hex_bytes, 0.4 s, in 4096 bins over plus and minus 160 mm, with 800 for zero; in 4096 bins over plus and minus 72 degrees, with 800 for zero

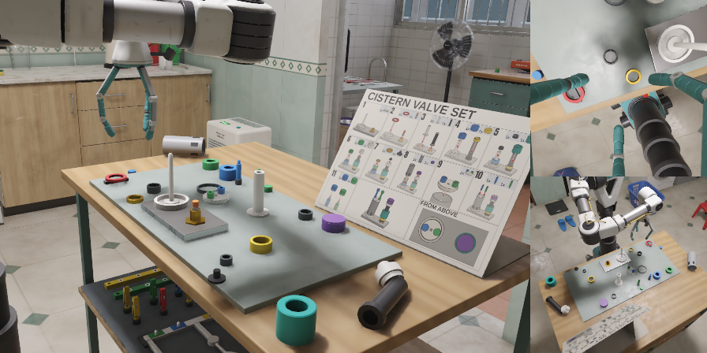R -282 274 1144, 1 100 -3, -24 -3 -97, 88, tips 0 -50 199, 43 25 200, -44 25 200. Base. Camera 1240, 1 31 95, 100 -3 0

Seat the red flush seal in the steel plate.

48E5CBAE780F7EE8C87F3800800800800800800800800800800800800
